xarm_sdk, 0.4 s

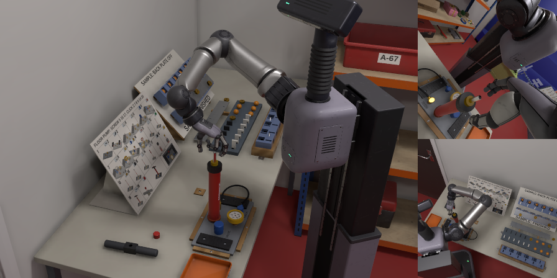R 311 -142 297, 1 2 -100, -87 49 -1, 53, tips 13 7 105, 20 72 105, 5 73 106, -8 34 55. Base. Camera 675 1062 1126, -24 -81 -53, -96 28 0
arm.set_servo_cartesian([310.9, -142.1, 296.9, -179.7, 1.2, -119.1])
arm.set_gripper_position(559)
arm.move_thumb(12.6, 6.8, 104.9)
arm.move_index(20.1, 72.1, 105.4)
arm.move_middle(4.9, 72.7, 105.6)
arm.move_ring(-8.1, 33.9, 55.0)
base.move(0.0, 0.0, 0.0)

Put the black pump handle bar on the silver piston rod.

arm.set_servo_cartesian([371.1, -130.9, 253.5, -180.2, 1.0, -139.0])
arm.set_gripper_position(565)
arm.move_thumb(12.7, 6.4, 104.8)
arm.move_index(20.1, 72.3, 105.4)
arm.move_middle(4.9, 73.0, 105.7)
arm.move_ring(-8.1, 34.0, 55.1)
